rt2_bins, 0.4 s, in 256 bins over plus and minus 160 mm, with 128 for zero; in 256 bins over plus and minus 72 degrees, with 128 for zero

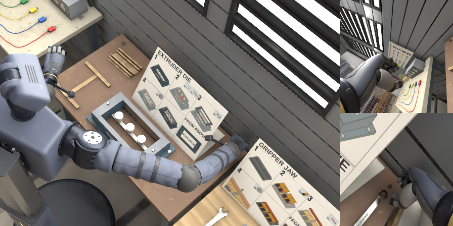R 514 -614 888, 0 0 -100, 100 -7 0, 17, tips 17 24 107, 17 70 108, 6 43 75, -10 40 67, -21 39 60. L 467 218 1054, 58 58 -58, -74 7 -67, 33, tips 15 -23 124, 21 -71 125, 4 -71 125, -12 -71 122, -28 -73 110. Base. Camera -397 -683 2677, 46 19 -87, 47 -88 6

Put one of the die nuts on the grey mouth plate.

0 130 129 122 128 128 130 212 127 129 128 128 126 128 128 128 128 128 128 128 128 128 128 128 128 128 128 128 128 167 128 128 128 128 128 128 128 128 128 128 128 128 128 128 128 128 128 128
